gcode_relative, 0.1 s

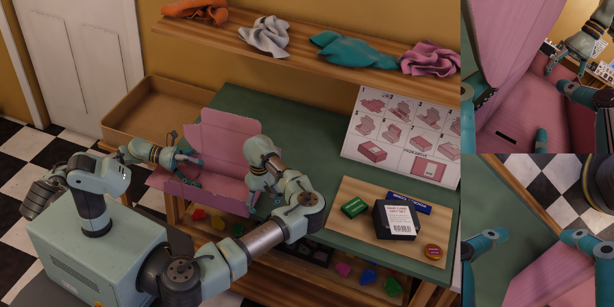R 545 -156 49, 3 -8 -100, -40 91 -9, 80, tips 0 -49 147, 37 20 147, -45 29 148. L 561 92 70, 30 -95 -6, -45 -20 87, 91, tips 0 36 147, 52 -16 146, -64 -29 149. Base. Camera -377 -585 1237, 62 37 -69, 53 -85 2

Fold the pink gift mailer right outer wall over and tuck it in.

T1 G91 G1 X4.8 Y12.2 Z9.4 A1.3 B0.5 C-3.2 S104.4
T1 M100 (thumb) 0.0 -14.8 0.9
T1 M100 (index) 21.7 12.4 2.3
T1 M100 (middle) -20.0 11.5 1.8
T2 G91 G1 X0.0 Y0.0 Z0.0 A0.0 B0.0 C0.0 S102.6
